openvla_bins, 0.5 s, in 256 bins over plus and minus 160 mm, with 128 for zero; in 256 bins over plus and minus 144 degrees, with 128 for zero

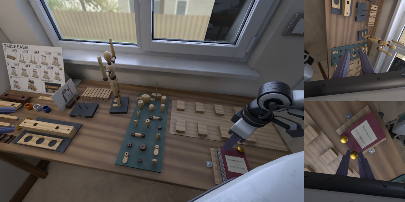R 307 172 503, 0 71 71, -81 42 -42, 24. L -313 41 269, 25 13 96, -15 -97 17, 30. Base. Camera 568, 0 -71 -70

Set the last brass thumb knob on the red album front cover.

128 135 135 128 128 128 28 128 128 128 128 128 128 59 128 128 128
